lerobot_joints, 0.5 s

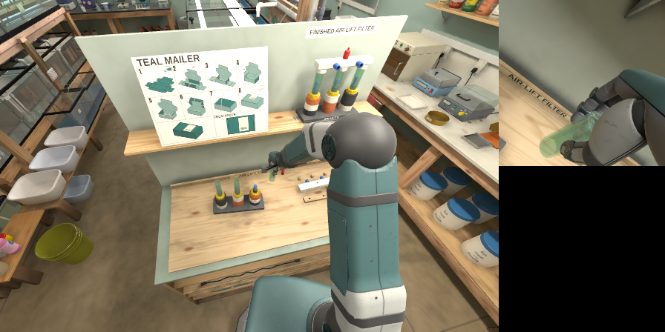R joints -21 35 111 -3 0, 588 218 1118, 1 0 -100, 93 36 1, 22, tips 15 28 124, 21 65 125, 4 66 125. Torso joints 860. Base. Head 14 49. Camera 15 191 1808, 63 15 -76, 23 -97 0
{"j1.pos": -20.9, "j2.pos": 35.3, "j3.pos": 110.6, "j4.pos": -3.2, "j5.pos": -0.4, "grip.pos": 23, "thumb_x.pos": 15.4, "thumb_y.pos": 28.4, "thumb_z.pos": 123.8, "index_x.pos": 21.3, "index_y.pos": 65.2, "index_z.pos": 125.0, "middle_x.pos": 4.0, "middle_y.pos": 65.7, "middle_z.pos": 125.5, "t1.pos": 859.5, "forward.pos": 0.0, "left.pos": 0.0, "turn_left.pos": 0.0, "pan.pos": 13.5, "tilt.pos": 49.5}

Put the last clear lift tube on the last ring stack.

{"j1.pos": -29.7, "j2.pos": 32.4, "j3.pos": 114.0, "j4.pos": -3.5, "j5.pos": -0.1, "grip.pos": 8, "thumb_x.pos": 16.3, "thumb_y.pos": 39.7, "thumb_z.pos": 120.6, "index_x.pos": 20.9, "index_y.pos": 58.2, "index_z.pos": 123.1, "middle_x.pos": 4.1, "middle_y.pos": 62.0, "middle_z.pos": 123.8, "t1.pos": 859.5, "forward.pos": 0.0, "left.pos": 0.0, "turn_left.pos": 0.0, "pan.pos": 13.5, "tilt.pos": 49.5}
